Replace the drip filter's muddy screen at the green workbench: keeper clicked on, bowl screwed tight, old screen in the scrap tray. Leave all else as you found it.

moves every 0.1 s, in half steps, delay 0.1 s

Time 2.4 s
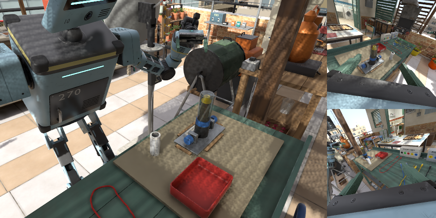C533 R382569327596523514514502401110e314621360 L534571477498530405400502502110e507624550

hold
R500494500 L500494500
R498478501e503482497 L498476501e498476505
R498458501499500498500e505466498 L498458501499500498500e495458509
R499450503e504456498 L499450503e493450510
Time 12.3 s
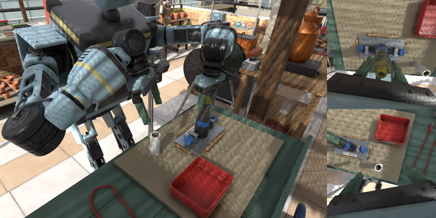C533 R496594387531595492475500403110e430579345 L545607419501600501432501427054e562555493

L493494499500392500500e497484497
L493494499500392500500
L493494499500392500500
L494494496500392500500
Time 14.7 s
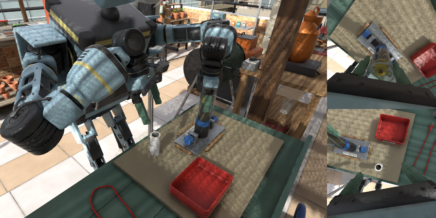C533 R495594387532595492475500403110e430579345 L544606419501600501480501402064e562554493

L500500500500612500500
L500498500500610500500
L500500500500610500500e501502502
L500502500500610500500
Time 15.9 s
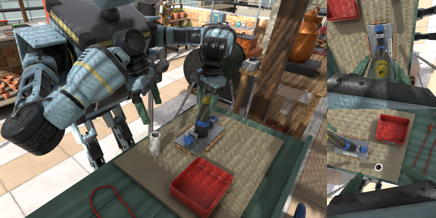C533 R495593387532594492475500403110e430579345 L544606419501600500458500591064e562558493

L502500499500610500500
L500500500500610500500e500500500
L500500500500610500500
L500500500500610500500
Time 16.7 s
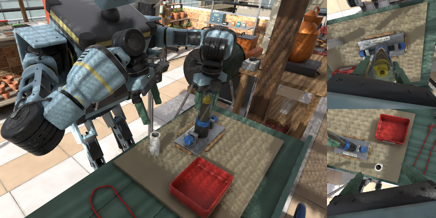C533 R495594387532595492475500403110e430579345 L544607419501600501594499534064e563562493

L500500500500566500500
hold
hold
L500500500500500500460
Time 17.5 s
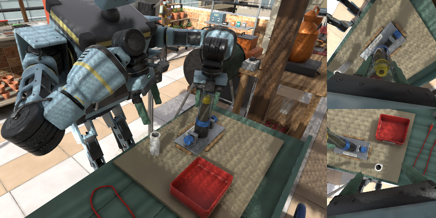C533 R495594387532595492475500403110e430579345 L544607419501600501599500484054e563561492

L500498500500454500490
L500498500500412500500
L498498501500392500500
L498496501500390500500
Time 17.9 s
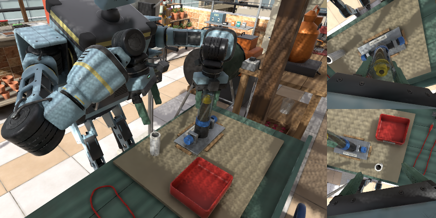C533 R495594387531595492475500403110e430579345 L544607419501600500592499538054e563561493

L498496501500390500500
L497494499500388500500e498488496
L496494500500388500500
L496494500500390500500
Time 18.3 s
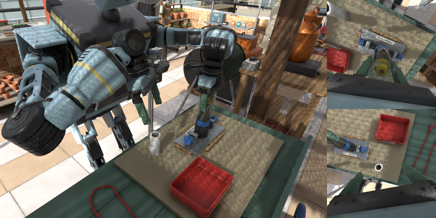C533 R496594387531595492475500403110e430579345 L544607419501600500543499590054e563560493

L495494498500390500500
L495494498500390500500
L495494498500390500500e497482497
L494494496500390500500
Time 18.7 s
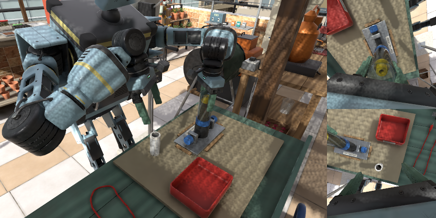C533 R496594387531595492475500403110e430579345 L544607419501600500462500593054e563559493

L496494495500390500500
L496494495500390500500
L496494495500388500500
L498494495500388500500
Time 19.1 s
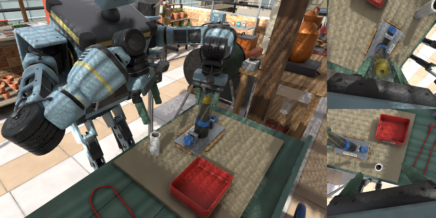C533 R495594387531595492475500403110e430579345 L544606420501600501403501524054e562557493

L498494495500390500500
L498494495500390500500e497482497
L498494495500388500500
L499494494500388500500
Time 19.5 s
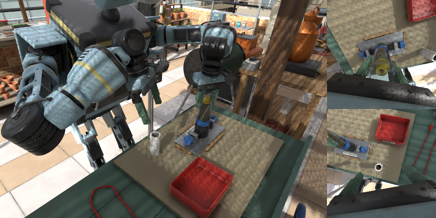C533 R495594387531595492475500403110e430579345 L544606420501600501411501454054e562555494

L499494494500390500500
L499494494500390500500
L500494496500390500500
L500494496500388500500
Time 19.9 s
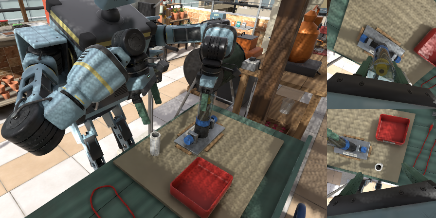C533 R495593387532595492475500403110e430579345 L544606419501600501475501403054e562554493

L500494496500388500500e496480502
L501494497500390500500
L501494497500390500500
L501494497500396500500
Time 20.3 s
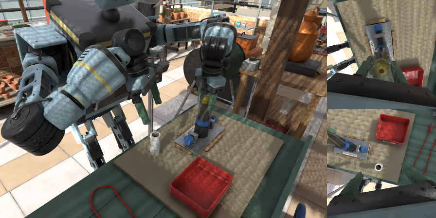C533 R495594387532595492475500403110e430579345 L544606419501600501554500416054e561551493

L499494498500434500500
L500494500
L500494500500496500500
hold
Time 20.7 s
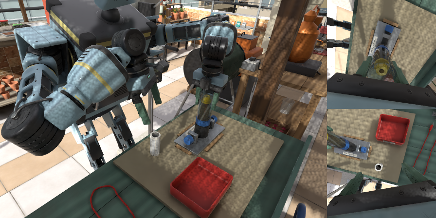C533 R495594387531595492475500403110e430579345 L544606419501600501583500444054e561549494

hold
L500494500500500500510
hold
hold
hold
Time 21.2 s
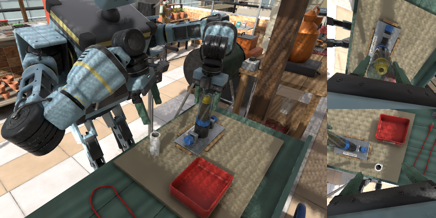C533 R495593387532595492475500403110e430579345 L544605419501600500583500444064e561549494

L500504500500508500500
L500502500500546500500
L500500500500588500500
L500502500500608500500
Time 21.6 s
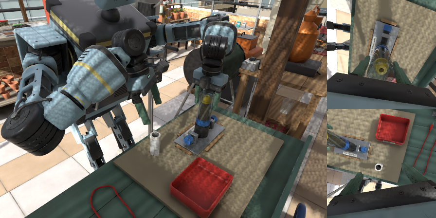C533 R495594387531595492475500403110e430579345 L544605419501600500574500433064e561550494

L500502500500610500500
L500500500500610500500e500502500
L500500500500610500500
L500500500500612500500
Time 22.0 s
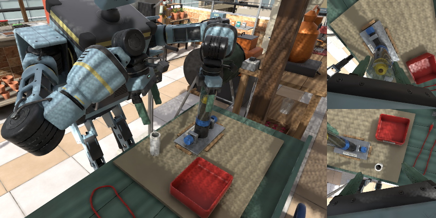C533 R495594387531595492475500403110e430579345 L544606419500600501501501400064e562552493

L500502500500612500500
L500500500500610500500
L500500500500610500500
L500500500498610501500
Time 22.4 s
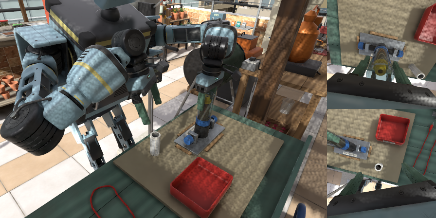C533 R495594387531595492475500403110e430579345 L544606419501600501427501432064e562555493

L500500500500610500500e502502504
L500500500500610500500
L500500500500612500500
L500500500500612500500
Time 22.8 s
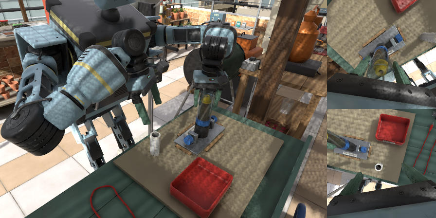C533 R495594387532595492475500403110e430579345 L544606419501600501402501519064e562557493

L500500500500610500500
L500500500500610500500
L500500500500610500500e501502502
L500500500500610500500
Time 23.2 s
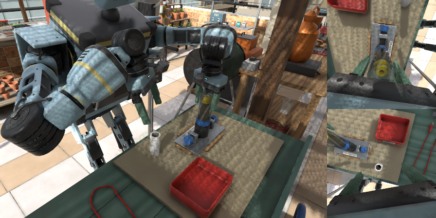C533 R495594387532595492475500403110e430579345 L544606419501600501448500585064e562558493

L500500500500610500500
L500502500500612500500
L500500500500612500500
L500500500501610502500e500502500
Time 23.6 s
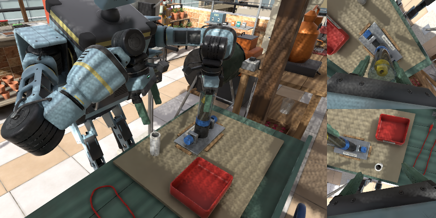C533 R495594387532595492475500403110e430579345 L544606419501600501518499598064e563560493

L500502500500610500500
L500500500500610500500
L501502502502610499500
L502500499500610500500
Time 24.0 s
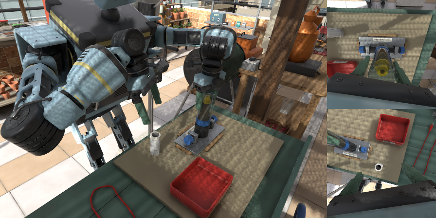C533 R495594387532595492475500403110e430579345 L544606419501600501590499544064e563561492

L500500500500604500500e500500500
L500500500500564500500
L500500500500522500500
L500500500500504500500
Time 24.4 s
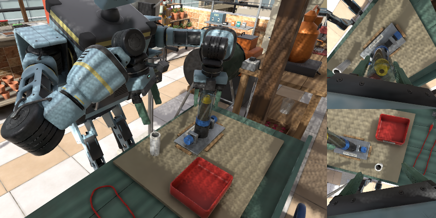C533 R495594387532595492475500403110e430579345 L544606419501600501599499487064e563561492

L500500500500500500460
L500500500500500500460
L500500500500500500460
L500500500500500500460
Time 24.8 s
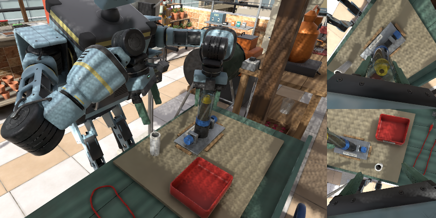C533 R495594387532595492475500403110e430579345 L544606419501600501599499485053e563561492

L500500500500492500490
L500498500500454500490
L500498500500412500490
L500498500500392500500
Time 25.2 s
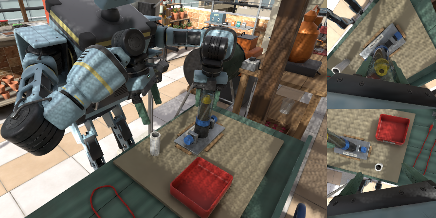C533 R495594387532595492475500403110e430579345 L544606419501600501600499499053e563561492

L498496501500390500500
L497496499500390500500e499490498
L497496499500388500500
L497494499500388500500
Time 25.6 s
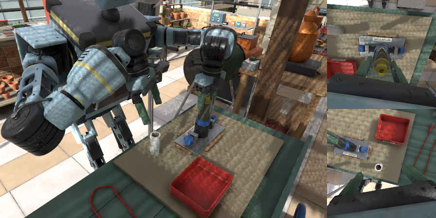C533 R496594387531595492475500403110e430579345 L544606419501600501569499573053e563560493

L497494499500390500500
L497494499500390500500e498484501
L497494497500390500500
L497494497500390500500
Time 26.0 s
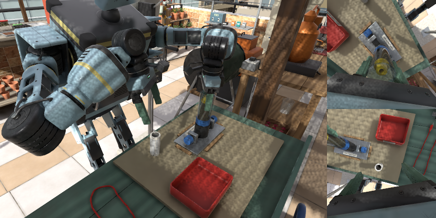C533 R496593387532595492475500403110e430579345 L544606419501600501482500598053e563558493

L497494497500388500500
L497494497500388500500
L496494495500390500500
L496494495500390500500
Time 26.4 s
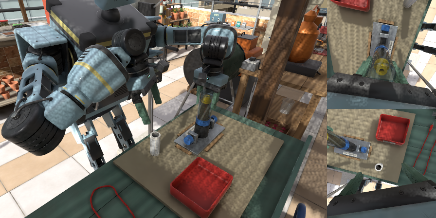C533 R495594387531595492475500403110e430579345 L544606419501600501421500561053e563557493

L498494495500390500500e497482497
L498494495500390500500
L498494495500388500500
L498494495500388500500
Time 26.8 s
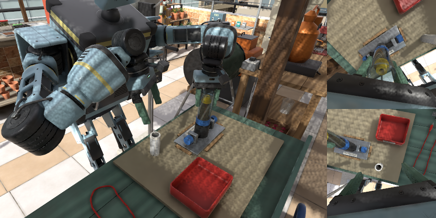C533 R495593387532595492475500403110e430579345 L544606419501600501402501483053e562555494

L498494495500390500500
L500494496500390500500
L500494496500390500500
L500494496500388500500
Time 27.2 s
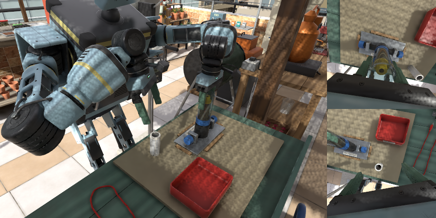C533 R495594387532595492475500403110e430579345 L544605419501600501447501415053e562554494

L500494496500388500500e496480500
L500494496500390500500
L501494497500390500500
L499494498500388500500
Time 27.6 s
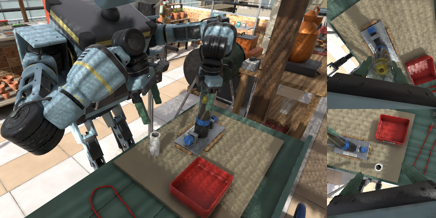C533 R495593387532594492475500403110e430579345 L544605419501600501527501404053e561551494

L499494498500396500500
L499494498500436500500
L499496498500476500500
hold
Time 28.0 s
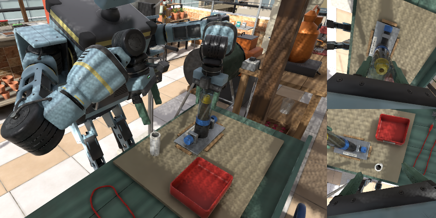C533 R495594387531595492475500403110e430579345 L544605419501600501582500443053e561549494

hold
L499496498500502500511
hold
hold
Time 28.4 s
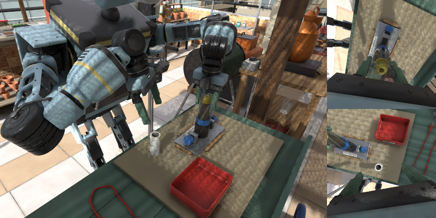C533 R495593387532595492475500403110e430579345 L544605419501600500583499444064e561549493

hold
L501500502500506500500
L501500502500542500500
L501500502500580500500
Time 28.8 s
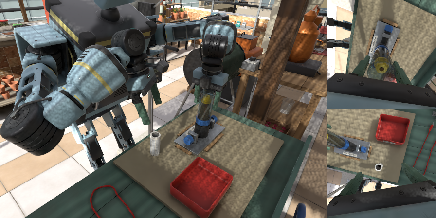C533 R495594387532595492475500403110e430579345 L544605419501600501582500443064e561549493

L500502500500598500500e502508499
L500502500500602500500
L500500500500602500500
L500498500500602500500
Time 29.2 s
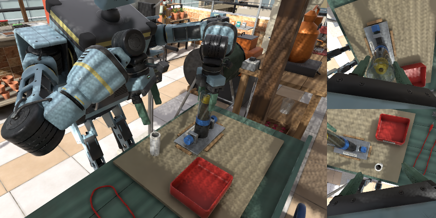C533 R495594387531595492475500403110e430580345 L544605419501600501528500404064e561551493

L500502500500602500500
L500500500500602500500e501502502
L500500500500600500500
L500500500500600500500
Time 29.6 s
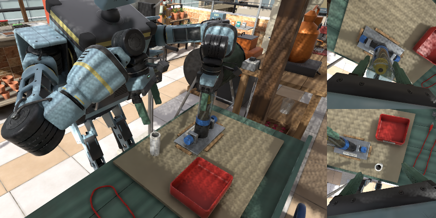C533 R495594387532595492475500403110e430579345 L544605419501600501445501416064e562553493

L500502500500602500500
L500500500500602500500
L500500500500602500500
L500500500500602500500e501502502
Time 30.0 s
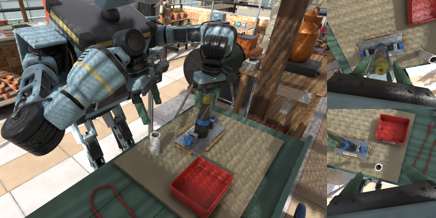C533 R495594387532595492475500403110e430579345 L544605419501600501405501468064e562555493

L500502500500602500500
L500500500500600500500
L500500500500600500500
L500500500500602500500
